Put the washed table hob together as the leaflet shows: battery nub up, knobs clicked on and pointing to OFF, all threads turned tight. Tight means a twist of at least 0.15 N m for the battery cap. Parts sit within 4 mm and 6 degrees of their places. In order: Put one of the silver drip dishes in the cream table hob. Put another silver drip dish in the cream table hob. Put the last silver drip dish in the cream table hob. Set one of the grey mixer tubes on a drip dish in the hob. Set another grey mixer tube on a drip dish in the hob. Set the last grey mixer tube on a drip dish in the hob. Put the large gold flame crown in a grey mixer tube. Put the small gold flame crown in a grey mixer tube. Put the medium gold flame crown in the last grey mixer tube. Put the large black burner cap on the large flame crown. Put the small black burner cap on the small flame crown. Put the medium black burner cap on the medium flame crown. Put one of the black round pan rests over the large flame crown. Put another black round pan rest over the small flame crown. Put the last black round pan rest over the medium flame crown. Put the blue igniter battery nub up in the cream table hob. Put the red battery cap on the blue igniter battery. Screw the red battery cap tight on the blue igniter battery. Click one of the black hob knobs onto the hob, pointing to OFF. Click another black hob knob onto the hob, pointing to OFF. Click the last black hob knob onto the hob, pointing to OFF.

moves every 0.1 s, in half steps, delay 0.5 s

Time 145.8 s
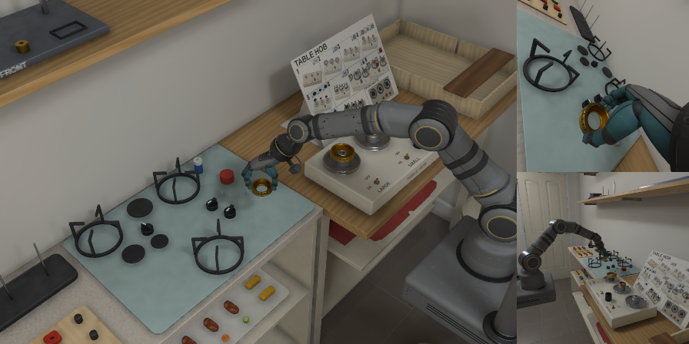C541 R497751524500600500402500519050t513506605i518569605m503569605e589678488

R599498589500530500500
R599496589502530499500
R598498587502528499500
R598498587499528498500
R599498589500528500500
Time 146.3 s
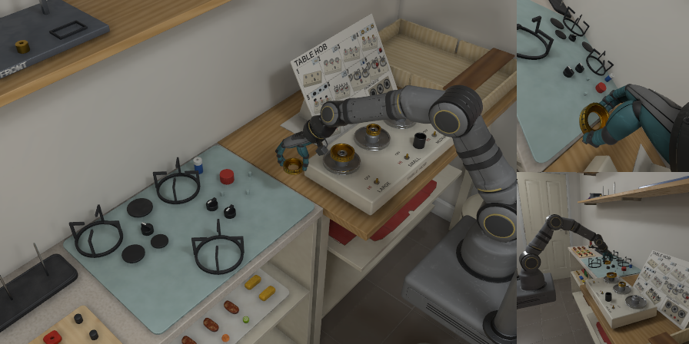C541 R522751545500600500409500542050t513506605i518569605m503569605e601671490

R599498589500528500500
R601498588500528500500
R598498587500528500500
R598496587500528500500
R598496587502530499500
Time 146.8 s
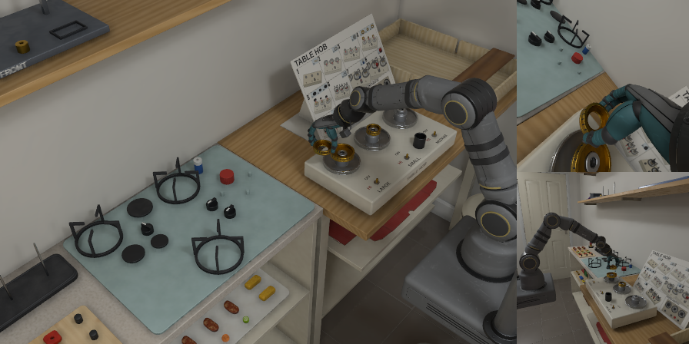C541 R541750563500600500420500559050t513506605i518569605m503569605e606669493

R598498587501530497500
R598498587500528500500
R598498587500528500500
R601498588500528500500
R598498587502528499500
